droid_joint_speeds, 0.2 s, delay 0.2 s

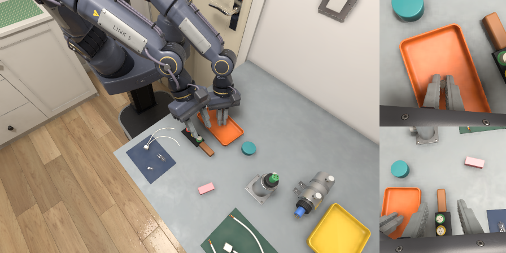R joints -15 35 5 95 -49 33 46, 586 -81 968, 51 8 -86, 9 -100 -4, 44. L joints 124 -71 113 94 73 44 121, 564 46 865, 34 -16 -93, -42 -91 0, 8. Torso joints 491. Camera 800 -296 1476, -41 32 -85, 60 80 1

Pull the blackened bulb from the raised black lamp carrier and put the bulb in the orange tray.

[0.00, 0.00, 0.00, 0.00, 0.00, 0.00, 0.00, 0.60, 0.00, 0.00, 0.00, 0.00, 0.00, 0.00, 0.00, 0.78, 0.000]
